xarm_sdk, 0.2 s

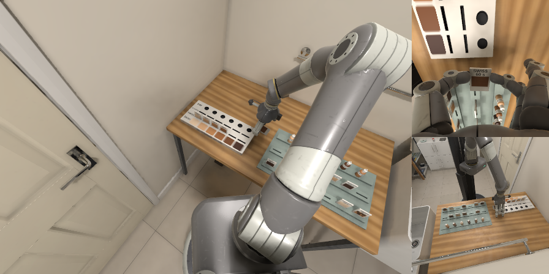R 558 -188 105, 3 0 -100, 72 -69 2, 37, tips 0 -32 158, 30 100 174, 0 29 160, -30 100 174. Base. Camera 10 150 894, 55 -5 -84, -9 -100 0
arm.set_servo_cartesian([557.7, -187.6, 105.1, 178.7, -1.0, 46.1])
arm.set_gripper_position(208)
arm.move_thumb(0.0, -31.7, 158.3)
arm.move_index(30.3, 99.7, 173.8)
arm.move_middle(0.0, 29.0, 160.2)
arm.move_ring(-30.3, 99.7, 173.9)
base.move(0.0, 0.0, 0.0)

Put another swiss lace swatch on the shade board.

arm.set_servo_cartesian([572.1, -189.9, 109.0, 176.8, -3.4, 38.7])
arm.set_gripper_position(125)
arm.move_thumb(0.0, -28.2, 157.0)
arm.move_index(30.3, 100.6, 173.5)
arm.move_middle(0.0, 24.5, 158.4)
arm.move_ring(-30.3, 99.6, 174.0)
